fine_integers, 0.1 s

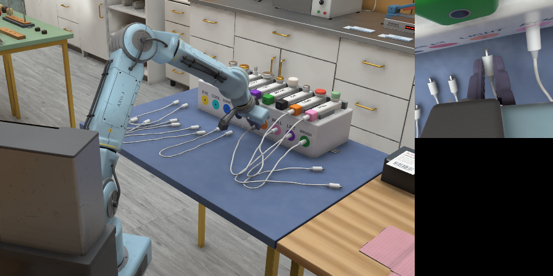R 601 -308 57, 45 -29 -85, -54 -84 0, 12. Camera -834 -489 706, 88 20 -44, 24 -97 2
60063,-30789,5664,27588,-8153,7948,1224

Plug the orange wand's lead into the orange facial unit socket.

60782,-31282,5672,27676,-8193,7802,10
